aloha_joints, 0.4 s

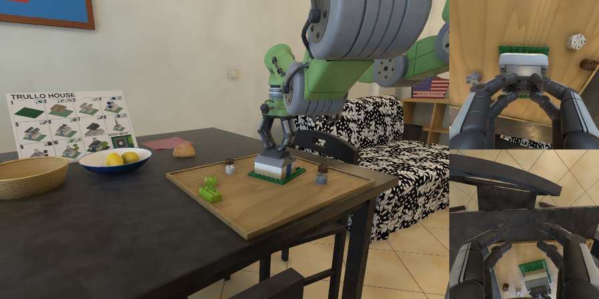R joints 19 -15 76 49 123 143 -75, 474 -337 153, 0 0 -100, -100 2 0, 45, tips 18 -31 147, 18 30 147, -18 30 147, -18 -30 146. L joints -34 -11 57 64 126 140 -6, 427 -33 105, 1 0 -100, 97 26 1, 19, tips 19 18 146, 18 -18 145, -18 -18 146, -18 18 146. Torso joints 697. Base. Camera -137 540 303, 80 -54 -26, -56 -83 -1
[-0.587, -0.186, 0.991, 1.109, 2.192, 2.450, -0.097, 0.15, 0.019, 0.018, 0.146, 0.018, -0.018, 0.145, -0.018, -0.018, 0.146, -0.018, 0.018, 0.146, 0.338, -0.262, 1.328, 0.864, 2.153, 2.500, -1.305, 0.36, 0.018, -0.031, 0.147, 0.018, 0.030, 0.147, -0.018, 0.030, 0.147, -0.018, -0.030, 0.146, 0.697, 0.000, 0.000, 0.000]

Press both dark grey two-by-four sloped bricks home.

[-0.570, -0.190, 0.912, 1.167, 2.287, 2.359, -0.037, 0.14, 0.018, 0.019, 0.148, 0.018, -0.013, 0.148, -0.018, -0.018, 0.149, -0.018, 0.018, 0.148, 0.338, -0.248, 1.324, 0.852, 2.152, 2.501, -1.305, 0.36, 0.018, -0.030, 0.147, 0.018, 0.030, 0.147, -0.018, 0.030, 0.147, -0.018, -0.030, 0.146, 0.695, 0.000, 0.000, 0.000]
